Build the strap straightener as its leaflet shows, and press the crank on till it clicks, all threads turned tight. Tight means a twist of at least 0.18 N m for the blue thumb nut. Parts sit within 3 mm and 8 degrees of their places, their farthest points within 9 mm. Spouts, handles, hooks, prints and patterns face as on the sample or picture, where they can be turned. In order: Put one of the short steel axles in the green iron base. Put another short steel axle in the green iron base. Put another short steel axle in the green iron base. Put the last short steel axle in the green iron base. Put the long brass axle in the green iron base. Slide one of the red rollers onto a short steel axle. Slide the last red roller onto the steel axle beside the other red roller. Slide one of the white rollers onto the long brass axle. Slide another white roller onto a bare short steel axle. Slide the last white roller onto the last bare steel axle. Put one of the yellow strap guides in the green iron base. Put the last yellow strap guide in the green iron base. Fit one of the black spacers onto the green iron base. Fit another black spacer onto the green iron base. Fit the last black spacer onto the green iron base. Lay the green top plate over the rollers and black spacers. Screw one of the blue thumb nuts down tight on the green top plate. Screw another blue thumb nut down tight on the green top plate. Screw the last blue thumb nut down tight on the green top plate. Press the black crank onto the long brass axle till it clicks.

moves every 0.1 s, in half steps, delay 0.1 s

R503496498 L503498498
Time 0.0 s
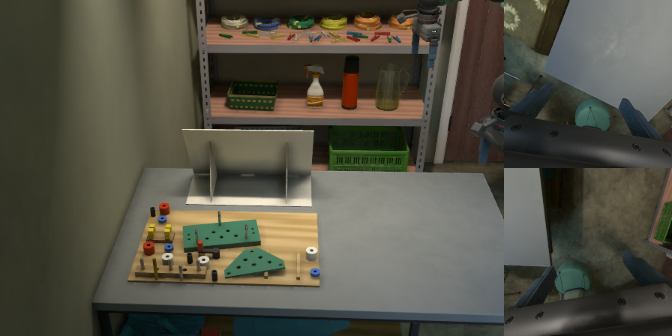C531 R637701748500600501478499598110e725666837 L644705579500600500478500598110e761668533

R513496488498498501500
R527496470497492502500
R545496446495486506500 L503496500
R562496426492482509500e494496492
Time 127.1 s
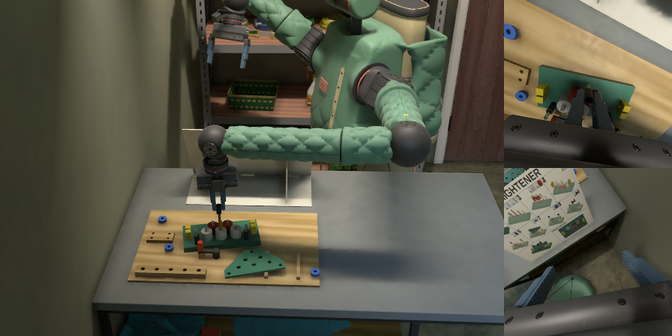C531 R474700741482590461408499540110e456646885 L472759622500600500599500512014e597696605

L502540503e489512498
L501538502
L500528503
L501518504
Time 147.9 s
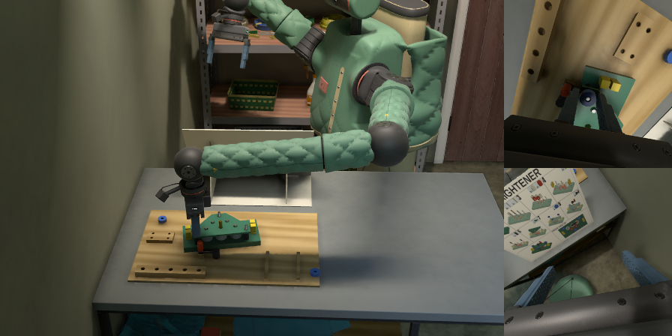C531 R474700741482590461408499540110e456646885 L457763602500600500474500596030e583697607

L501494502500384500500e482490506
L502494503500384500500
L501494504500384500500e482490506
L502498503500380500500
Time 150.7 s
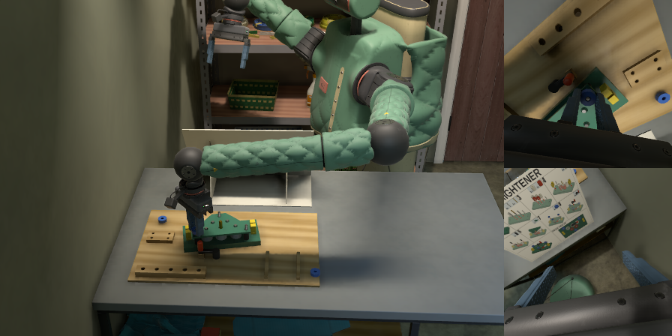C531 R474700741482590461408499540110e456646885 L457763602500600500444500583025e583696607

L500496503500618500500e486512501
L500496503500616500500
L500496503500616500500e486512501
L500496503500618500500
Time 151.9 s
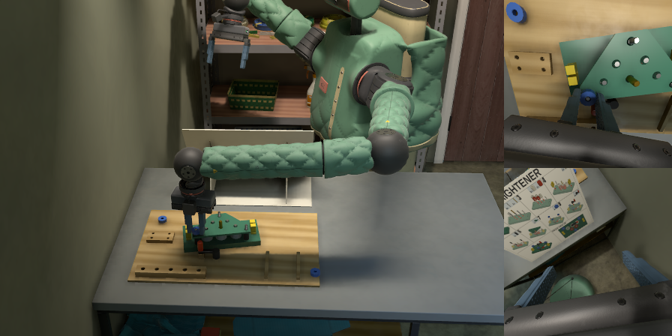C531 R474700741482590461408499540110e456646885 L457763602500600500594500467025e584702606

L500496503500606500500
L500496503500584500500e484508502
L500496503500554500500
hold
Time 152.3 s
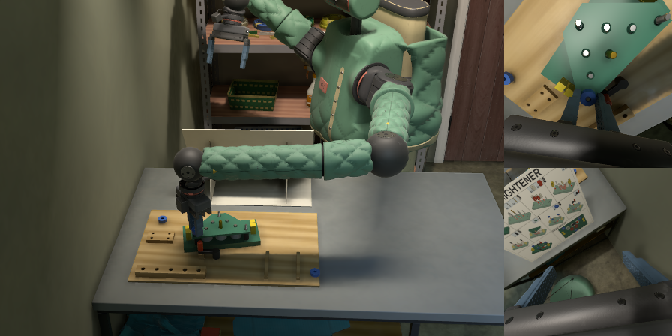C531 R474700741482590461408499540110e456646885 L457763602500600500553500415025e583704605

L501496502500506500500
hold
hold
L500496503500500500510
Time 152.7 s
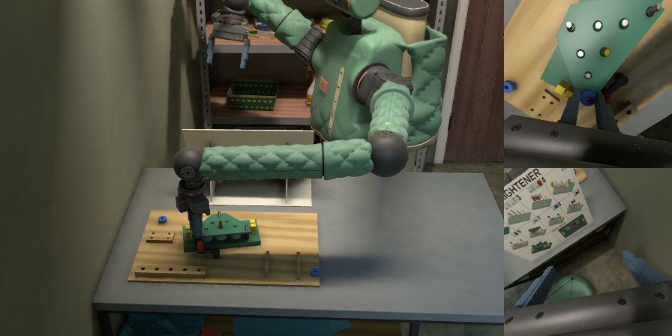C531 R474700741482590461408499540110e456646885 L457763602500600500547500412025e584703605

L500496503500500500504
hold
hold
L502496503
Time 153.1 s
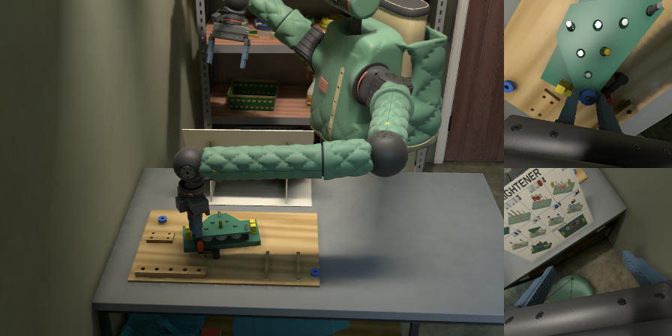C531 R474700741482590461408499540110e456646885 L457763602500600500547500412029e583703605

hold
L502496503500486500500
L500496503500464500500
L500496503500436500500e485500504
L501496502498408501500
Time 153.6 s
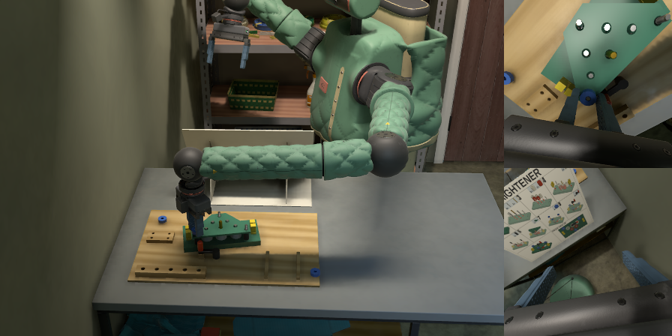C531 R474700741482590461408499540110e456646885 L457763602500600500561500421029e583704605

L502496503498390501500e485494504
L502496503500384500500
L500494503500382500500e484492505
L501496502500384500500
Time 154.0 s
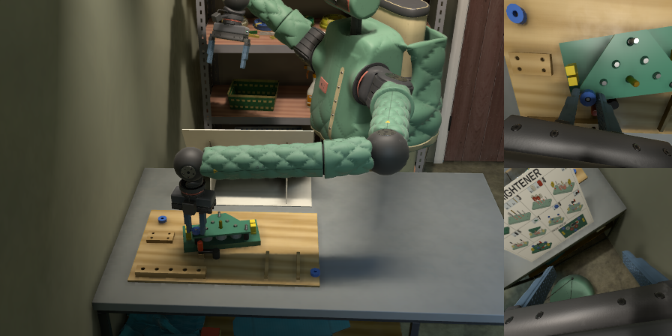C531 R474700741482590461408499540110e456646885 L457763602500600500600500496029e584702606

L501494502500382500500e484492505
L501498502500384500500
L500496503500382500500e484494505
L501496504500384500500
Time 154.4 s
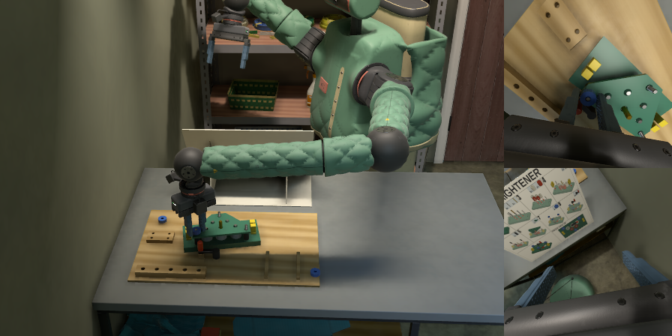C531 R474700741482590461408499540110e456646885 L457763602500600500577500564029e584700606

L502494503500382500500e482486506
L501496502500384500500
L501494502500382500500
L501496502500382500500e484494505
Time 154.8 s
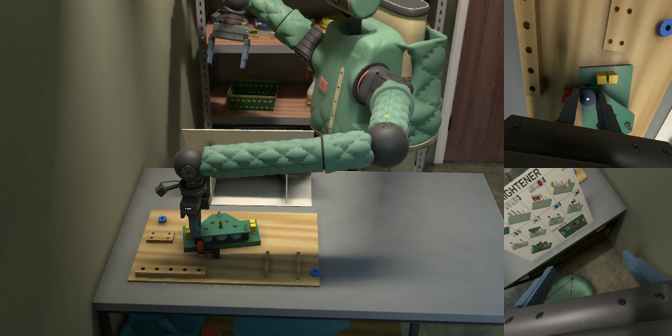C531 R474700741482590461408499540110e456646885 L457763602500600500504500600029e583697607

L501496502500384500500
L501496502500382500500e480486507
L502498503500384500500
L501494502500382500500
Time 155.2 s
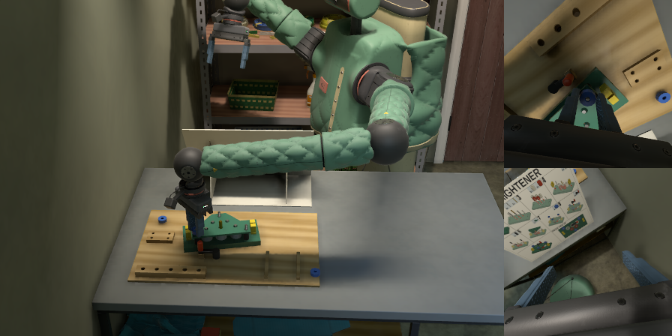C531 R474700741482590461408499540110e456646885 L457764602500600500429500570029e583695607

L501496502500384500500e482492506
L501496502500382500500
L501496504500382500500e483486508
L501496504500384500500
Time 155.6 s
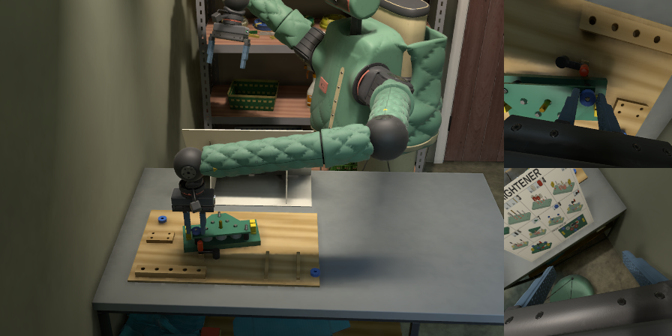C531 R474700741482590461408499540110e456646885 L457763602500600500401500484029e583692608

L500494503500396500500e482492506
L501496502500418500500
L501496502500446500500
hold
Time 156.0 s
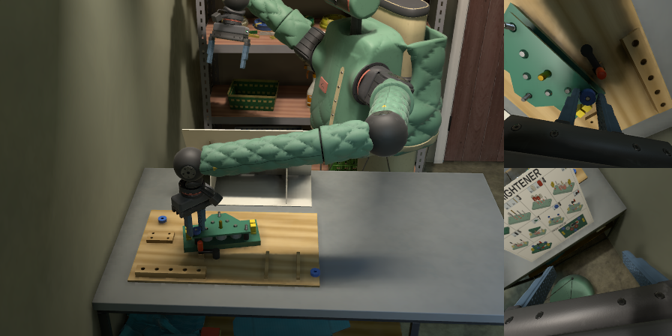C531 R474700741482590461408499540110e456646885 L457763602500600500425500434029e582690609

L502496503500494500500
hold
L501496502500500500493
hold
hold
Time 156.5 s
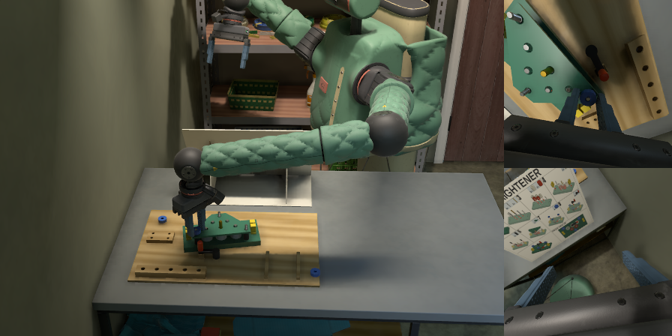C531 R474700741482590461408499540110e456646885 L457763602500600501429501429029e583690608

hold
L500496503498514501500e485500504
L500496503498536501500
L500496503500564500500
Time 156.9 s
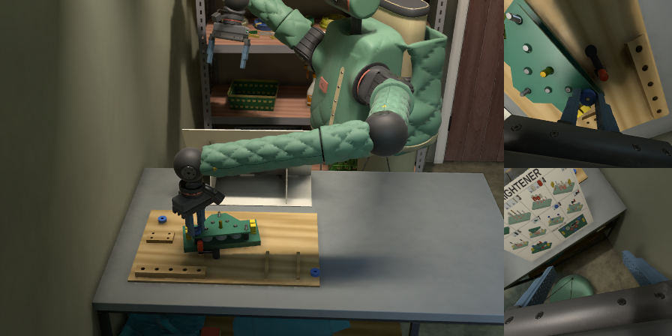C531 R474700741482590461408499540110e456646885 L457763602500600500425500434025e582690609

L500496503500592500500e487516500
L500496503500610500500
L500496503500614500500e487516500
L502496503500620500500
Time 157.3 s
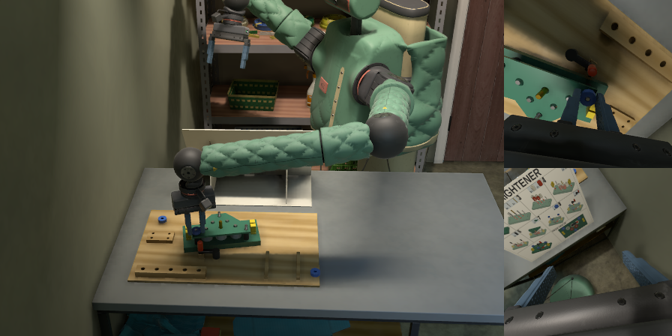C531 R474700741482590461408499540110e456646885 L457763602500600500400500494025e583693608

L501496504500618500500e487514500
L501496504500618500500
L501496504500616500500e487514500
L501496504500618500500
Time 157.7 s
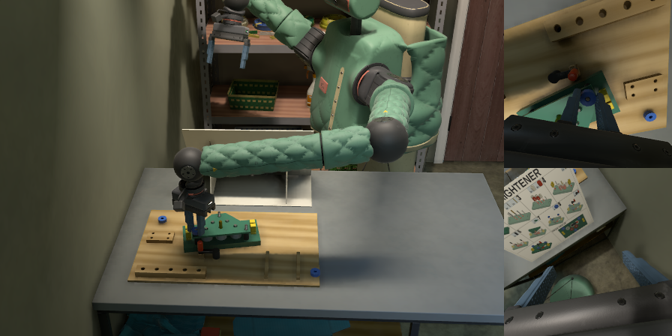C531 R474700741482590461408499540110e456646885 L457763602500600500421500562025e583695607

L502496503500616500500e489518498
L502496503500616500500
L501496502500618500500e487516500
L501496502500616500500
